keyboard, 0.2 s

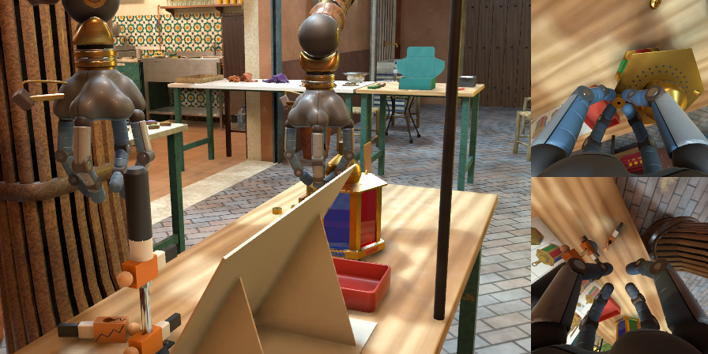R -250 236 896, 0 100 0, 20 0 98, 40, tips 0 -30 179, 29 0 179, 0 29 179, -30 0 179. L 105 301 1189, 0 100 0, 14 0 99, 23, tips 0 20 179, 21 0 179, 0 -22 179, -21 0 179. Base. Camera 474, 0 24 97, 100 2 0

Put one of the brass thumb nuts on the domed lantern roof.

L> d1 r9 s1 z4 thumb 0 3 0 index 3 0 0 middle 0 -4 1 ring -2 0 0
